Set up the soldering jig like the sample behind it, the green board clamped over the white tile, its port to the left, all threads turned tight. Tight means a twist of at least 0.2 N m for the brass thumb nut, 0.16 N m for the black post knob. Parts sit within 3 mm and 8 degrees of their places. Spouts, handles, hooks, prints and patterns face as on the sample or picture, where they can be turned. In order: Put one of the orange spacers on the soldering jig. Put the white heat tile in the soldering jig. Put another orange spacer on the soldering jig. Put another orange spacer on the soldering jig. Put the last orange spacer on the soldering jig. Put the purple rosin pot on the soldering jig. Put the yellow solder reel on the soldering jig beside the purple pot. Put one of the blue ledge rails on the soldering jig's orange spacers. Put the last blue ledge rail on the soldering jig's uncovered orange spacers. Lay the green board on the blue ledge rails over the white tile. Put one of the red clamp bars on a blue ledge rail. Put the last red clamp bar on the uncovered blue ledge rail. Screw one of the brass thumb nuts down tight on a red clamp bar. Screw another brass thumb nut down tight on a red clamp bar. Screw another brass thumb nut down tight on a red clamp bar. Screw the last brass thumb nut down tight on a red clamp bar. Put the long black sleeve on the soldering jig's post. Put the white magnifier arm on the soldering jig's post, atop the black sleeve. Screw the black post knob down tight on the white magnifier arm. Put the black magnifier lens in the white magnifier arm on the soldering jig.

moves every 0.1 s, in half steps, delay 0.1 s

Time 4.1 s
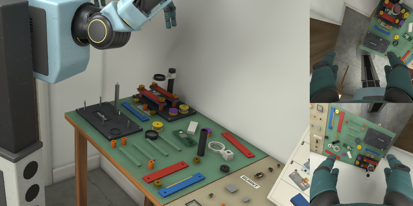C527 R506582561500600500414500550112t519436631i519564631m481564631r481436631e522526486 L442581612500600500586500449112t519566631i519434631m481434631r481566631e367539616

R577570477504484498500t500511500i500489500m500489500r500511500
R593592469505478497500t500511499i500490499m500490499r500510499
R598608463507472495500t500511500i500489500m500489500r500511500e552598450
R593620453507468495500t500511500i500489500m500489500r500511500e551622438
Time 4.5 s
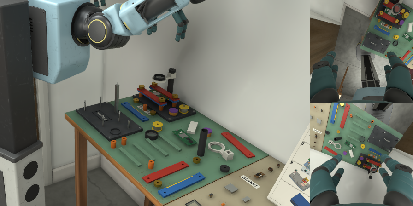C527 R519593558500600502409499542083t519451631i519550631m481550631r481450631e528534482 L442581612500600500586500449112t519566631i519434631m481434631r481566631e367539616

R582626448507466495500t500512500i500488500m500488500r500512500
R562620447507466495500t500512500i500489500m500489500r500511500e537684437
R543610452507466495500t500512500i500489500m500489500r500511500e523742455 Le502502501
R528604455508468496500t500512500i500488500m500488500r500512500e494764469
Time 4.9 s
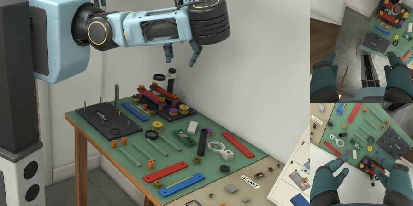C527 R532612550500600506403499525056t519465631i519538631m481538631r481462631e536556471 L443581612500600500586500449112t519566631i519434631m481434631r481566631e367539616

R520614449508468496500t500511500i500488500m500488500r500512500
R514628434508466496500t500505500i500489500m500489500r500511500
R503636418508464496500t500504500i500494500m500494500r500506500
R489638410508464496500i500498499m500498499r500502499
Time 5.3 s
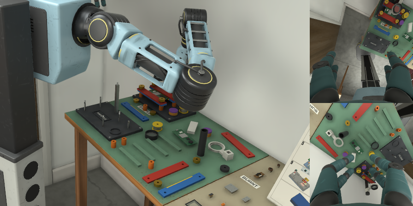C527 R536630543499599512400498506033t519476631i519525631m481525631r481475631e532597466 L443581612500600500586500449112t519566631i519434631m481434631r481566631e367539616

R473636405505464497500t500508498i500492497m500492497r500508497
R458632405505462497500t500501500i500499500m500499500r500501500
R441624407505464497500t500504498i500492498m500492498r500508498
R427614409507466498500t500497501i500501501m500501501r500499501e346498424
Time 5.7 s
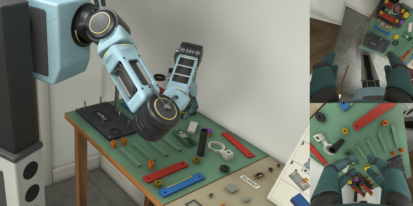C527 R532652529497599517401499485024t519481630i519521630m481521630r481479630e509613452 L442581611500600500586500449112t519566631i519434631m481434631r481566631e367539616

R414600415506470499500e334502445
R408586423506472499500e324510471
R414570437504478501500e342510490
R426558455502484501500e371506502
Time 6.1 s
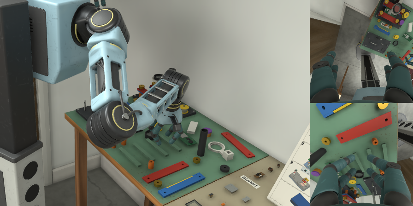C527 R519668516494598520405500469026t519479631i519521631m481521631r481479631e484614442 L442581611500600500586500449112t519566631i519434631m481434631r481566631e367539616

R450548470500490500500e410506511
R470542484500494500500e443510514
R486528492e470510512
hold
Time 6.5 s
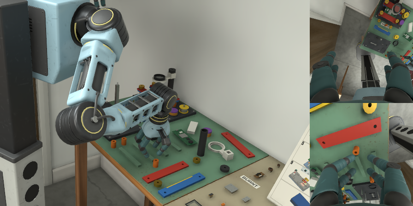C527 R511676512492598520407500463026t519479631i519521631m481521631r481479631e466615442 L442581612500600500586500449112t519566631i519434631m481434631r481566631e367539616

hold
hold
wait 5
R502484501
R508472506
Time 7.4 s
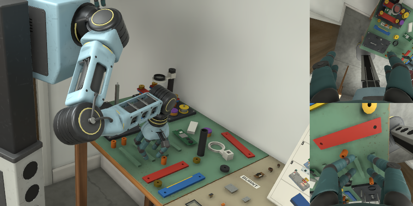C527 R511677511492598520407500463026t519479631i519521631m481521631r481479631e465616443 L442581612500600500586500449112t519566631i519434631m481434631r481566631e367539616

R528466519
R546470532
R556488536
R552508534
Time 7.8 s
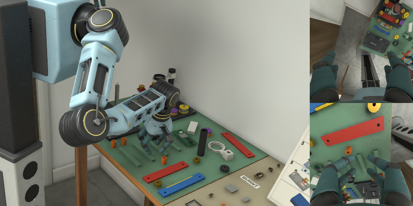C527 R514673514492598520407500463026t519479631i519521631m481521631r481479631e469618444 L442581612500600500586500449112t519566631i519434631m481434631r481566631e367539616

R535524523
R519530512
R506522505
R500512500
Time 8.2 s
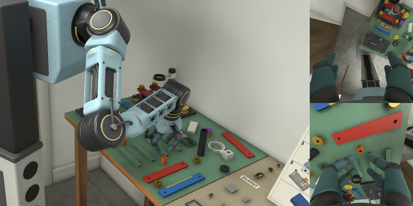C527 R521675518492598520407500463026t519479631i519521631m481521631r481479631e477622448 L443581612500600500586500449112t519566631i519434631m481434631r481566631e367539616

hold
hold
hold
R498508499
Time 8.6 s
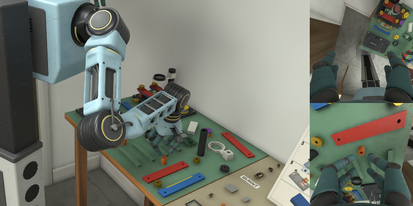C527 R521677519492598520407500463026t519479631i519521631m481521631r481479631e477623448 L442581612500600500586500449112t519566631i519434631m481434631r481566631e367539616

R498516499
R498524499
R500528500
R498528499
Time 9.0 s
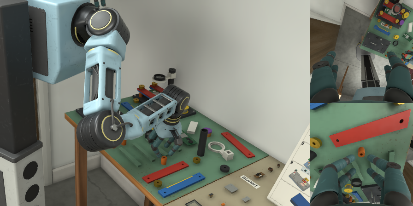C527 R521680518492598520407500463026t519479631i519521631m481521631r481479631e477623448 L442581612500600500586500449112t519566631i519434631m481434631r481566631e367539616

R500524500
R498518499
R498512499
hold
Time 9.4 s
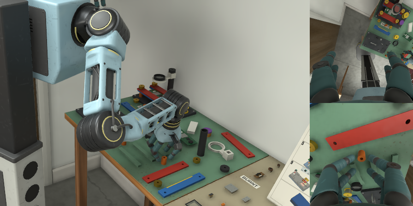C527 R521684519492598520407500463026t519479631i519521631m481521631r481479631e477623449 L442581612500600500586500449112t519566631i519434631m481434631r481566631e367539616

hold
hold
Rt500505500i500496500m500496500r500504500
hold
Rt500505500i500496500m500496500r500504500
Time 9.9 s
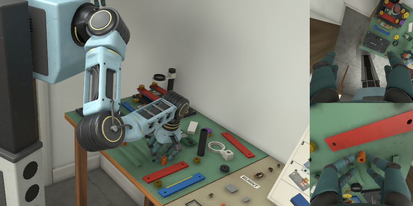C527 R521684519492598520407500463025t519479631i519521631m481521631r481479631e477623449 L442581612500600500586500449112t519566631i519434631m481434631r481566631e367539616

Rt500506500i500496500m500496500r500504500
Rt500505500i500496500m500496500r500504500
Rt500506500i500496500m500496500r500504500
Rt500500499i500501500m500496500r500504500
